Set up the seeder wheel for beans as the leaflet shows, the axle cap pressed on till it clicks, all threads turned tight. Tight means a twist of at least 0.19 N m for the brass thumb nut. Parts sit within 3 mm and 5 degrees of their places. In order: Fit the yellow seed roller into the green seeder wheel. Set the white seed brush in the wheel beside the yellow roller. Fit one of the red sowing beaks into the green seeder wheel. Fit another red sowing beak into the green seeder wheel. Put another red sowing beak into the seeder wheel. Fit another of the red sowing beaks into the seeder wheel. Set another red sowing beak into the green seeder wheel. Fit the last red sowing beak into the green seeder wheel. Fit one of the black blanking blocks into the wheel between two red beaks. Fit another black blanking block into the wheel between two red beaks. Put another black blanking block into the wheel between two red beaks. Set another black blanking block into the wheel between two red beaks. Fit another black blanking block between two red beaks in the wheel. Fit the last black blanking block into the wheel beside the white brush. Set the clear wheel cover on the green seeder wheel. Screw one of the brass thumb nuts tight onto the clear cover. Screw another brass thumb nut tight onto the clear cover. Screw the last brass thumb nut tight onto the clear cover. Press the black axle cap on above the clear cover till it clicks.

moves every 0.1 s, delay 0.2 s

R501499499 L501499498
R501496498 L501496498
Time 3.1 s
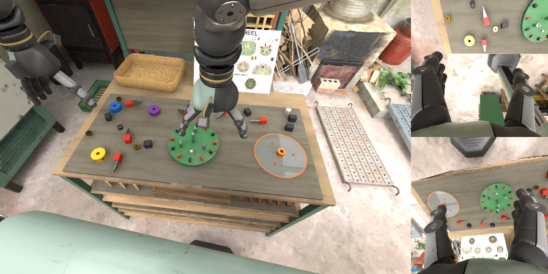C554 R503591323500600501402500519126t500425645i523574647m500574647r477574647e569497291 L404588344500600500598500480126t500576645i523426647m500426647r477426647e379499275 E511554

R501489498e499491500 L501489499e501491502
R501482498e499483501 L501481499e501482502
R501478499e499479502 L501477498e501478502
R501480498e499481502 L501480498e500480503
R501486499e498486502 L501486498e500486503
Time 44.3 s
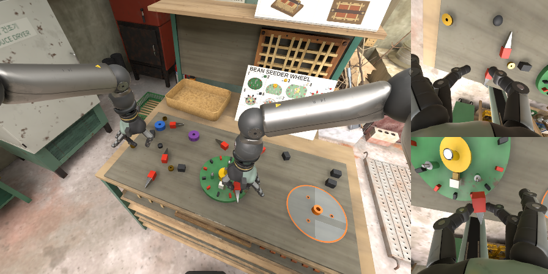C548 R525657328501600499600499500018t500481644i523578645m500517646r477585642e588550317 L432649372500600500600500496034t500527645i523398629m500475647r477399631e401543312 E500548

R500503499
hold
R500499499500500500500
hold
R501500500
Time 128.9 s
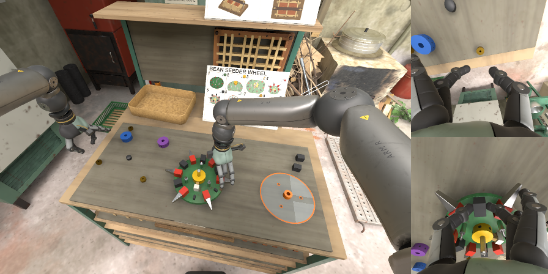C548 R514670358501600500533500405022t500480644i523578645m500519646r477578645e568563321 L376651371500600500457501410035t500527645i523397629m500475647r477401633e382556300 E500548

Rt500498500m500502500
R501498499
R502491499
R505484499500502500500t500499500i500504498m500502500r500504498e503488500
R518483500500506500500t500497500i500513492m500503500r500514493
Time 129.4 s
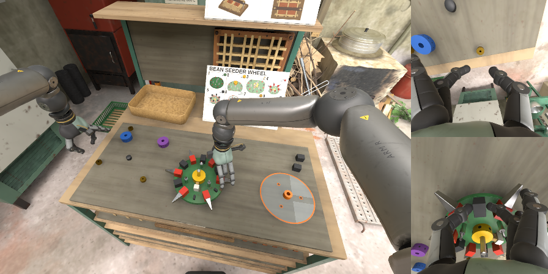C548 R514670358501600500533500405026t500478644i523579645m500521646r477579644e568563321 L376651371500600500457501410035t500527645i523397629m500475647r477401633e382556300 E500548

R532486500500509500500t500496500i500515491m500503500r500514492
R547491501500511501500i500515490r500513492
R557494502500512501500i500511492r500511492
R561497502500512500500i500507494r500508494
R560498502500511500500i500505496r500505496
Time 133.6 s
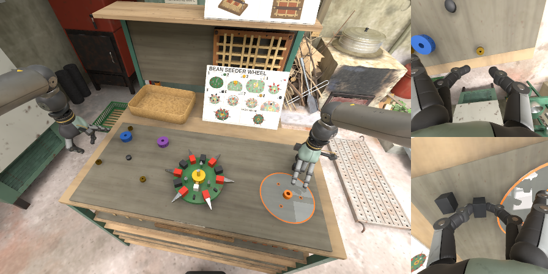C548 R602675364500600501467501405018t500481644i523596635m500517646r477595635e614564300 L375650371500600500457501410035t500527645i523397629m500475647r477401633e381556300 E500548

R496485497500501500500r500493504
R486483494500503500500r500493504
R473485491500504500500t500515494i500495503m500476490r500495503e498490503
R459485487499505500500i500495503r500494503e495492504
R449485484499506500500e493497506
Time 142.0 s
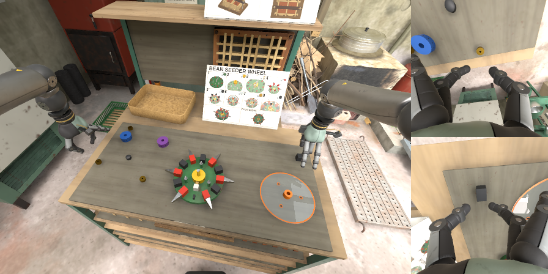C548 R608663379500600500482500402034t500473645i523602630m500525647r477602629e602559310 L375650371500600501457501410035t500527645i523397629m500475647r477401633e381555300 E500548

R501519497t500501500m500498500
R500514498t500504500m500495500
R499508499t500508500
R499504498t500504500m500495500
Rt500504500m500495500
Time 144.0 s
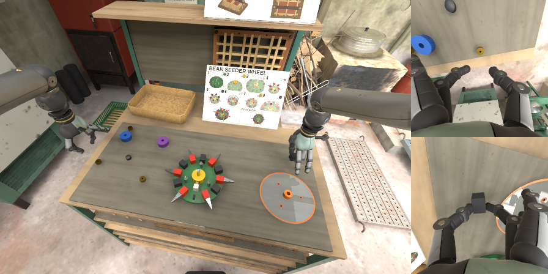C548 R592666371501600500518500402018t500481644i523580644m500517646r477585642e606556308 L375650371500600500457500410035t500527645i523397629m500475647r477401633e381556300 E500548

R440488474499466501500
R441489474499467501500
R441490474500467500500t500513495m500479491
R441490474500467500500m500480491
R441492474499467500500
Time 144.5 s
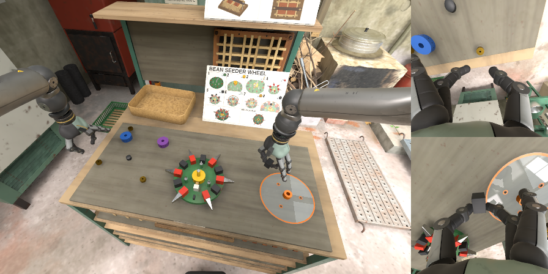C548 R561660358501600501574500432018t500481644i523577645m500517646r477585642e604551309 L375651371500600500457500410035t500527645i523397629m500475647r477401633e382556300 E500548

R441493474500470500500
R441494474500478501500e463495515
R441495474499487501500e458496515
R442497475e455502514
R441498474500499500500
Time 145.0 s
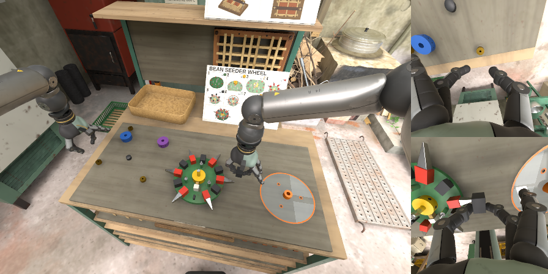C548 R525656343501600501598499479018t500481644i523577646m500517646r477585642e583546318 L375650371500600500457501410035t500527645i523397629m500475647r477401633e382556300 E500548

R442501474
R443504475
R450509478500500501500
R460513482
R475516488
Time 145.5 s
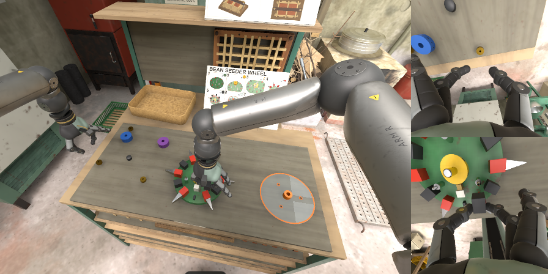C548 R494659330501600500598499480018t500481644i523577646m500517646r477585642e558551322 L376651371500600501457501410035t500527645i523397629m500475647r477401633e382556300 E500548

R488517494
R497511498
hold
hold
hold
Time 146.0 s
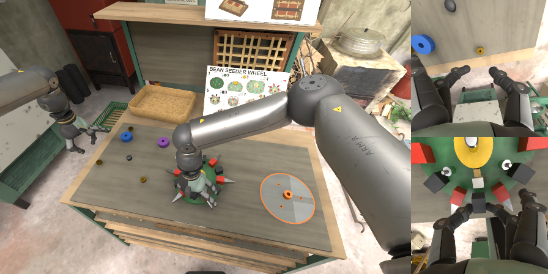C548 R487666327500600500598500480018t500481644i523577646m500517646r477585642e551557322 L376651371500600500457501410035t500527645i523397629m500475647r477401633e382556300 E500548

hold
hold
R502499499
R503499500
hold
hold
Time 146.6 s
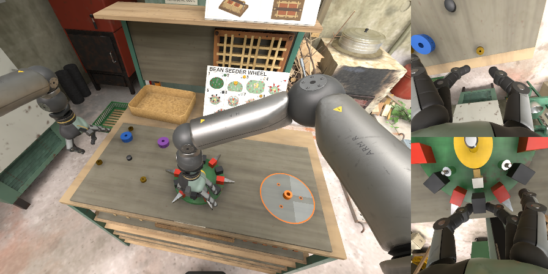C548 R487666327500600501598500480018t500481644i523577646m500517646r477585642e551557322 L376651371500600500457501410035t500527645i523397629m500475647r477401633e382556300 E500548

hold
R500499497
R500501496500500499500
R500505497
R501509498
R501511498
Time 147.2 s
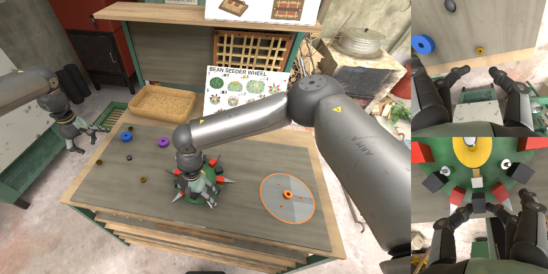C548 R487667327501600500598499480018t500481644i523577646m500517646r477585642e550558322 L376651371500600501457501410035t500527645i523397629m500475647r477401633e382556300 E500548

R501511499
R501507499
hold
hold
hold
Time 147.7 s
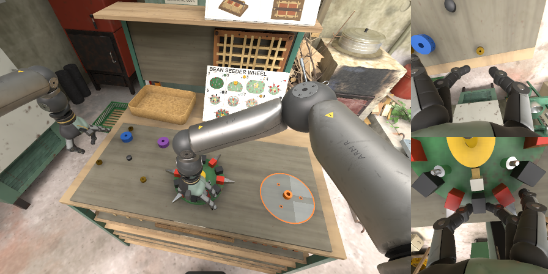C548 R487671326501600500598499480018t500481644i523577646m500517646r477585642e549561322 L376651371500600501457501410035t500527645i523397629m500475647r477401633e382556300 E500548

Rt500507498m500489496
Rt500501500m500499500
Rt500499500m500501500
hold
Rt500499500
Rt500499500m500501500
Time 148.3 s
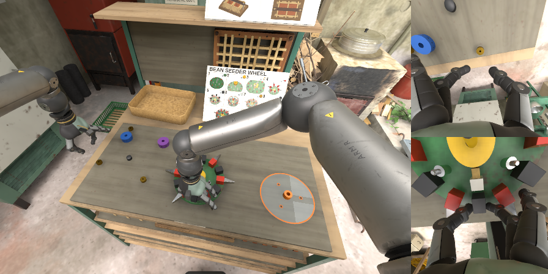C548 R487671327501600500598499480022t500479645i523577646m500519646r477585642e549561322 L376651371500600500457501410035t500527645i523397629m500475647r477401633e382556300 E500548

Rt500498500m500502500
Rt500498500
hold
Ri500505498m500502500r500503498
R501494499
R501485499t500501500m500501500
R509479500t500497500i500509495m500503500r500507496
R524478500500502500500t500493500i500512493m500507500r500510493
R540482501500510500500i500512492r500510493
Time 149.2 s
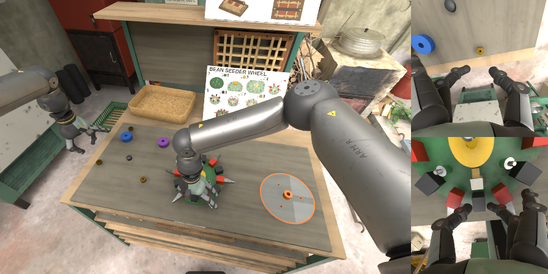C548 R487668326501600500598499480027t500477645i523582644m500522646r477588641e550559322 L376651371500600500457501410035t500527645i523397629m500475647r477401633e382556300 E500548

R555488503500522501500t500495500i500509493r500508494
R564494503500529501500i500505496r500505496e560496493 Le503502504
R566498503500530500500i500506495r500504496
R564500503500528500500
R563501503499527500500r500503497
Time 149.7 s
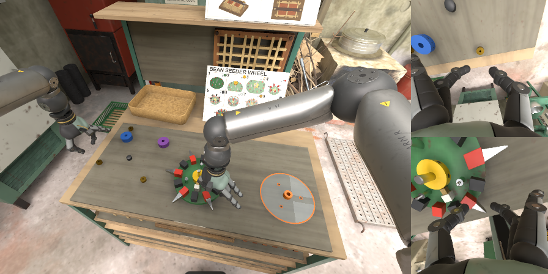C548 R510660328500600501589500454040t500470645i523593637m500528647r477600632e574553321 L376651371500600500457501410035t500527645i523397629m500475647r477401633e382556300 E500548

R564502503499528500500i500503497r500502498
R565503502500528499500i500504496e552500472
R565504502500528499500e546500470
R564505503500528500500i500505496e541501468
R561505504500527500500r500503498
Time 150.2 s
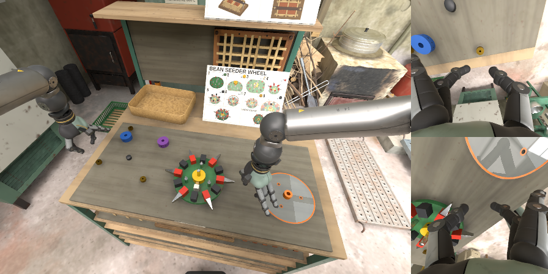C548 R544661330500600500553500415041t500470645i523595636m500529647r477598633e605553308 L375651371500600500457501410035t500527645i523397629m500475647r477401633e382556300 E500548

R554504503501524500500
R545504502500518500500i500504497r500504496
R534503501500508499500i500504496r500503497
R521502501i500504496
R508500500
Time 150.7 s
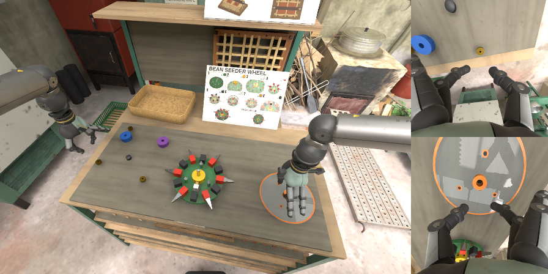C548 R576664333499600500509500400041t500470645i523599632m500529647r477601631e625555290 L375650371500600501457501410035t500527645i523397629m500475647r477401633e381556301 E500548

R502500499500500500500
hold
R500499499
hold
hold
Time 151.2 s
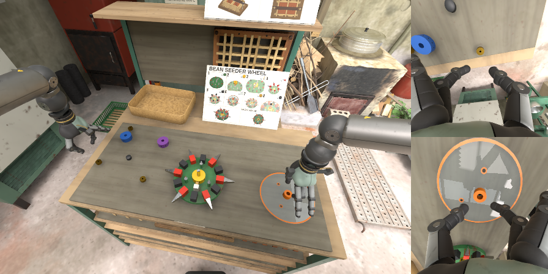C548 R580664333500600500509500400041t500470645i523602629m500529647r477602629e626555289 L375650371500600500457501410035t500527645i523397629m500475647r477401633e382556300 E500548

R499499499
hold
R499499499
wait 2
R503511498
R505522497
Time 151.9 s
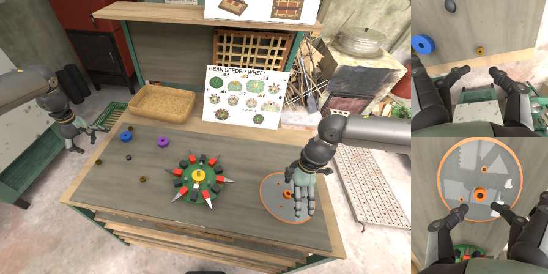C548 R580664333500600500509500400041t500470645i523602629m500529647r477602629e626555289 L375650371500600500457501410035t500527645i523397629m500475647r477401633e382556300 E500548

R503524497
R501520499t500502500m500498500
R500514499m500497500
R500509499t500507499i500497503m500490498r500497503
R500504499t500502500i500501500m500498500r500501500
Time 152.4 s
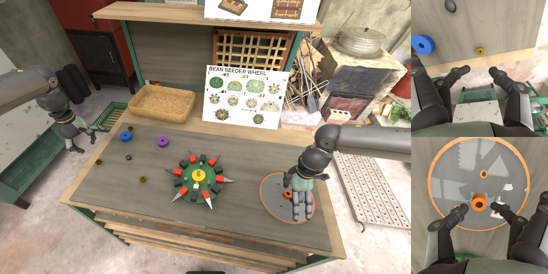C548 R581674332500600500509500400041t500470645i523602629m500528647r477602629e625559290 L375650371500600500457501410035t500527645i523397629m500475647r477401633e382555300 E500548

Rt500505499i500499501m500494499r500499501
Rt500499501i500501499m500503501r500501499
Rt500500501m500500501
Rt500503501m500501501
Rt500505500
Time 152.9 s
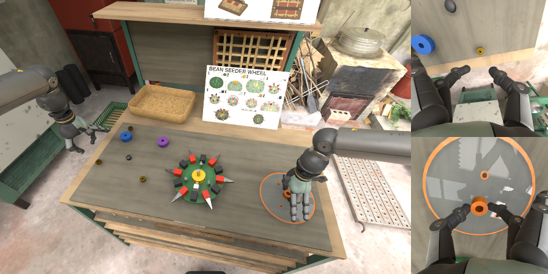C548 R581676332500600500509500400032t500474645i523600631m500523646r477601631e624561291 L375650371500600501457501410035t500527645i523397629m500475647r477401633e382556300 E500548

Rt500503500i500502498m500499500
Rt500505498i500501499m500490497r500501499
Rt500511496i500498501m500481494r500498502
Rt500516494i500495504m500475490r500494504
Rt500515494i500494505m500478491r500493506
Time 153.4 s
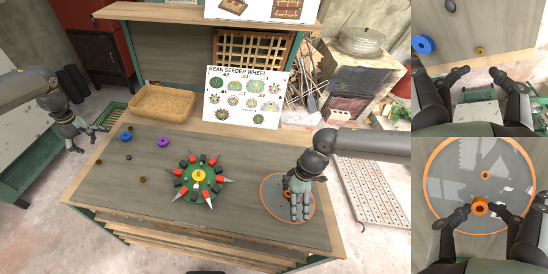C548 R581676332500600500509500400026t500477645i523600632m500521646r477601631e624561291 L375650371500600500457501410035t500527645i523397629m500475647r477401633e382555300 E500548

Ri500495503m500479492r500494505
Rt500514495i500497502m500480492r500493505
Rt500513496i500497502
R500497499i500494504m500480493r500497502
R499492499500501500500i500495503m500481493
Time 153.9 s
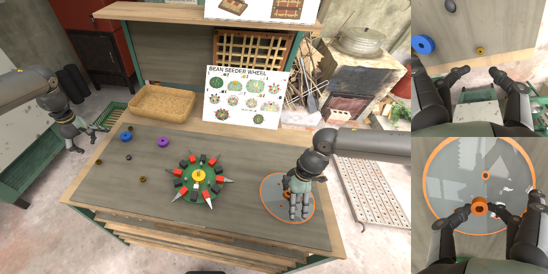C548 R581676332500600500509500400024t500478644i523591639m500520646r477590640e624561291 L375650371500600500457501410035t500527645i523397629m500475647r477401633e382555300 E500548

R496485500500502500500e499491502
R487481502500504500500e494490508
R476480504500506500500t500512496i500498501m500482493
R463479507500507500500i500497501
R453478509500508500500m500482494
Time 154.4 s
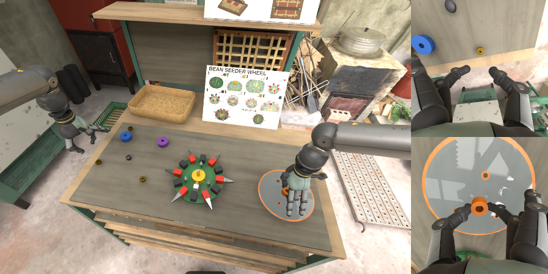C548 R577670333500600500504500400024t500478645i523585642m500520646r477587642e624558292 L375650371500600500457500410035t500527645i523397629m500475647r477401633e381555301 E500548

R446479510500508500500i500497501
R444480510500508500500i500496502e461494533 Le504500503
R444481510500508500500e458493531
R443481511500508500500t500511497i500497501m500483494
R444483511499508500500t500510497
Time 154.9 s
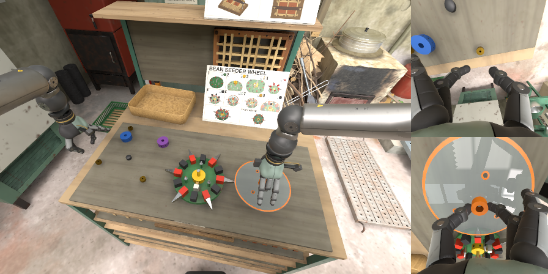C548 R550660338500600500489500401025t500478645i523580644m500520647r477587642e610555305 L375651371500600500457501410035t500527645i523397629m500475647r477401633e382556300 E500548

R444484511500508500500m500484494e450495524 Le504501503
R442485511500508500500r500502499e446487521
R444487511500508500500e444488517
R443489511501508500500m500485495
R444492510501508501500e445497509
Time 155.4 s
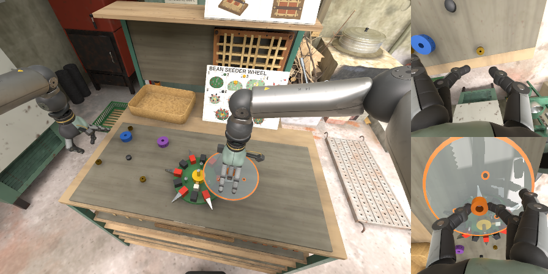C548 R519651345500600499474499403025t500478645i523578645m500520647r477587641e584550318 L375650371500600500457500410035t500527645i523397629m500475647r477401633e382555300 E500548

R452497508500508501500e449496505
R463501508500507500500e458500502
R475508505500506500500e470508501
R488511502500505501500e483510500
R496507500e493508500 Le504503504
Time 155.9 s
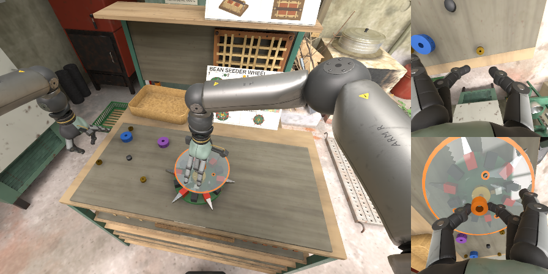C548 R492651350500600499460499408025t500478645i523578645m500520647r477588640e555550322 L376651371500600500457501410035t500527645i523397629m500475647r477401633e382555300 E500548

Re497503500
hold
R501497499501500500500
hold
hold
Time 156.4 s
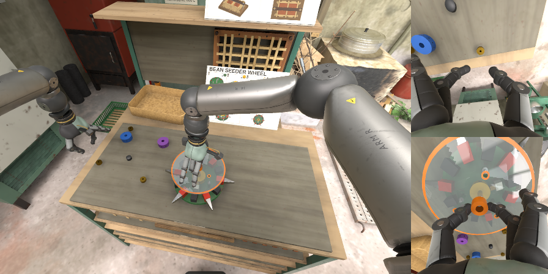C548 R491654351499600499458499409025t500478645i523578645m500520647r477588640e553552322 L376651371500600501457501410035t500527645i523397629m500475647r477401633e382555300 E500548

hold
hold
hold
R502499498
hold
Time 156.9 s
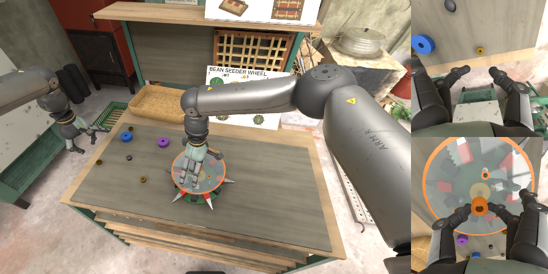C548 R491654351499600500458500409025t500478645i523578645m500520647r477588640e553552322 L376651371500600500457501410035t500527645i523397629m500475647r477401633e382555300 E500548

hold
hold
R502500498499500500500
R502502497498501499500
R502506497
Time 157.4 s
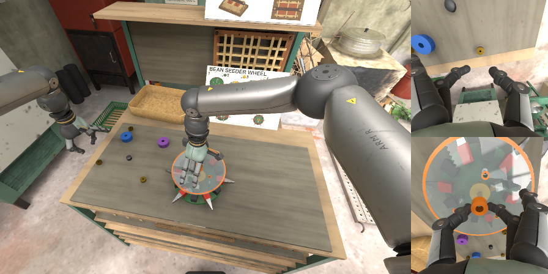C548 R491654350499600499458499409025t500478645i523578645m500520647r477588640e553552322 L376651371500600500457501410035t500527645i523397629m500475647r477401633e382555300 E500548

R501509498499500500500
R501510499
R501510499
R502510499
R502509499
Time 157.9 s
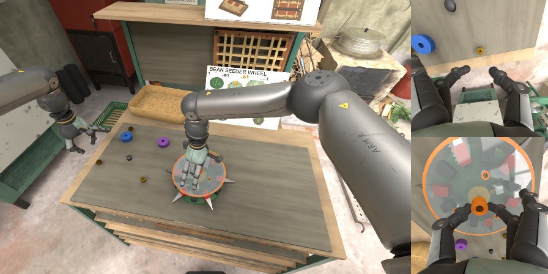C548 R491659350500600497457498410025t500478645i523578645m500521647r477588640e552555322 L376651371500600500457501410035t500527645i523397629m500475647r477401633e382555300 E500548

R501509499
R501510499
hold
R501501499
Rt500509497
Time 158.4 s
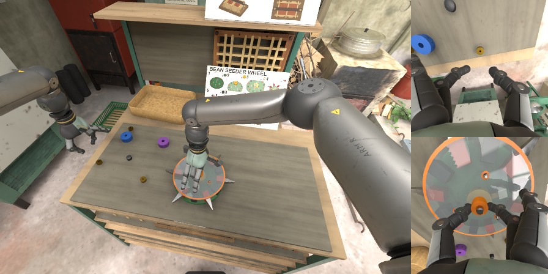C548 R491665350500600497457498410025t500478645i523578645m500521647r477588640e551559322 L376651371500600500457501410035t500527645i523397629m500475647r477401633e382555300 E500548

hold
Rt500506498m500489496 L501500498500497500500
Rt500502499m500496499 L501505499500482500500
R502499498t500499500m500501500 L502513499500466500500
L502522499500454500500
R501499499t500499500m500501500 L502527498501449500500
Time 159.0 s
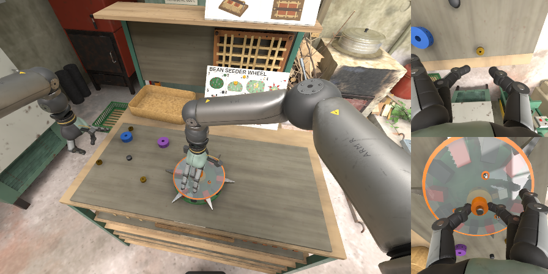C548 R491665350500600497457498410026t500477645i523578645m500521647r477588640e551559322 L376653371500600500474500403035t500527645i523397629m500475647r477401633e383557301 E500548

L502528498501451500500
Rt500497500m500503500 L501524498501458500500
Rt500495500i500508496m500506500r500505497 L501514498500474501500
Rt500495500i500514493m500504500r500507495 L502503498
Ri500514492r500505496 L502499498501499500500r500496496
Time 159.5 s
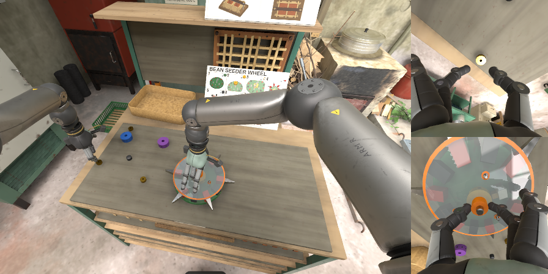C548 R492665350500600497457498410033t500474645i523579644m500525647r477590640e551559322 L376667371500600500556500417035t500527645i523397629m500475647r477401633e387569303 E500548

Ri500513491r500509492
Ri500512491r500509493
R501497499 L501498498
R503490499i500505496 Lr500496496
R507483498t500502500i500503498m500498500r500502498
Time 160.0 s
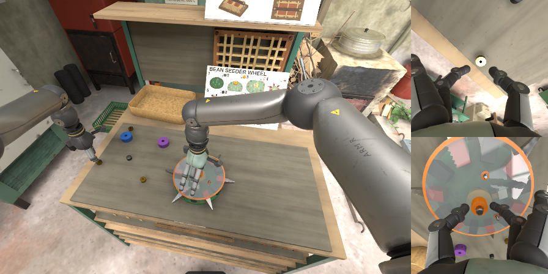C548 R491664350500600497457498410039t500471645i523600631m500527647r477601631e551559322 L376668371500600500556500417035t500527645i523397629m500475647r477401633e387570302 E500548

R521482496i500501499m500496499r500500499
R538484494t500506499i500497502m500490498r500497503 Lr500496496
R554487492501500500500t500501500i500501500m500498500r500501500
R563490491m500502500e557486493
R566492491m500504501 Lr500496496
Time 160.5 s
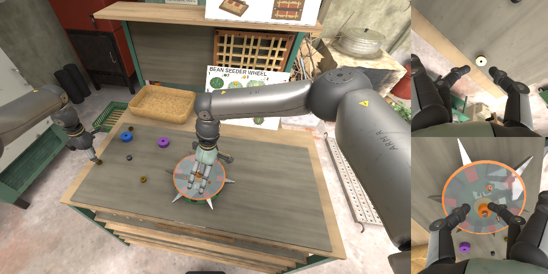C548 R506656348500600498457499410029t500474645i523600631m500521646r477602630e567553322 L376668371500600500556500417035t500527645i523397629m500475647r477402633e387569302 E500548

R565493490r500501499
R565494490500500500500r500502498
R565494491
R566495491e550494472 L501498498r500496496
R566496490e547494469
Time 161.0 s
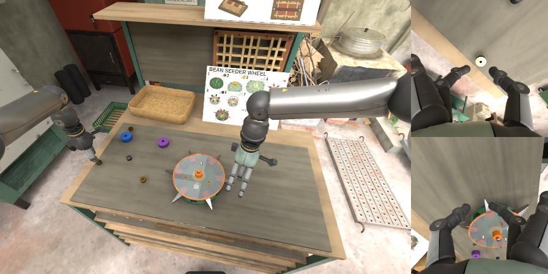C548 R537654344500600499457499410034t500473645i523602629m500525647r477601631e592549315 L375668371500600500556500417035t500527645i523397629m500475647r477402633e386570302 E500548

R564496490500500500500e541495468
R565496491
R559497492501500500500 Lr500496496
R552497492
R541498494
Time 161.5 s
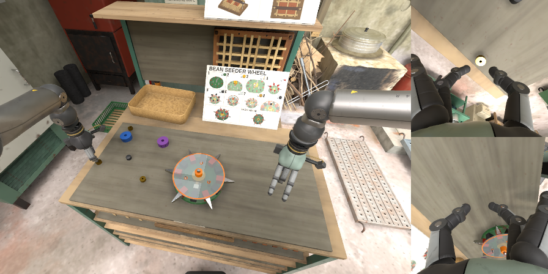C548 R572651340499600499457499410034t500473645i523602629m500525647r477601631e618545297 L375666371500600500556500417035t500527645i523397629m500475647r477402634e386569302 E500548

R529498496
R515499497500500499500
Lr500496497
R500499499
hold
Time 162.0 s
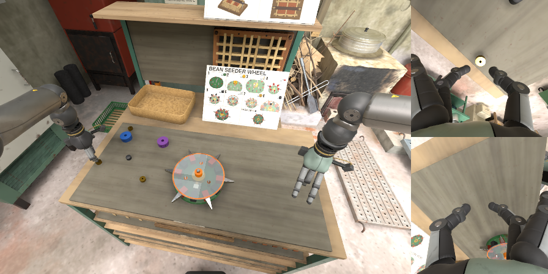C548 R588650338500600500457500410034t500473645i523602629m500525647r477601631e628546285 L375666371500600500556500417035t500527645i523397629m500475647r477403634e386569303 E500548

Lr500496496
hold
R499499499 L501499498r500496497
L502499497r500497498
R499500500 Lr500497497
Lr500499499
R500499499 Lr500498498
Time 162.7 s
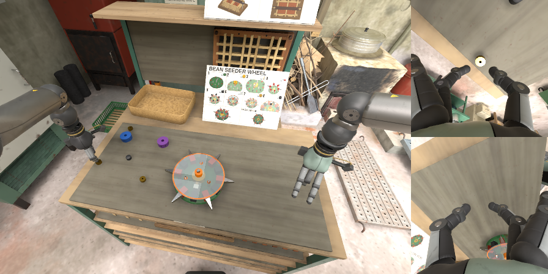C548 R588650338500600500457500410034t500473645i523602629m500525647r477601631e628546285 L375667371500600500556500417035t500527645i523397629m500475647r477398630e385569302 E500548

hold
L500505498500498500500
L499516497500494500500
L499522497500493500500
L500519498
